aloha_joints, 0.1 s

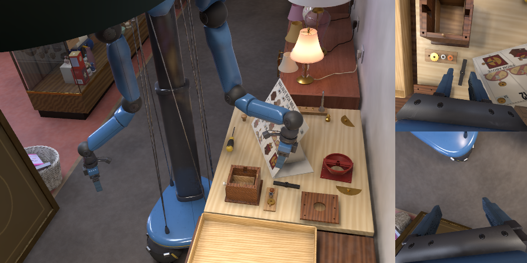R joints 78 -10 71 0 -62 0, 132 -449 726, 0 0 -100, 98 22 0, 94. L joints 33 11 90 8 -109 33, 423 406 949, -4 -19 -98, -90 43 -4, 36. Torso joints 831. Base. Camera 1626 31 2111, -79 3 -61, 12 99 -10
[0.584, 0.187, 1.566, 0.145, -1.896, 0.574, 0.39, 1.354, -0.168, 1.247, 0.001, -1.076, -0.006, 1.00, 0.831, 0.000, 0.000, 0.000]

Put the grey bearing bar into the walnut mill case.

[0.627, 0.302, 1.257, 0.146, -1.819, 0.509, 0.39, 1.354, -0.168, 1.247, 0.000, -1.075, -0.006, 1.00, 0.831, 0.000, 0.000, 0.000]
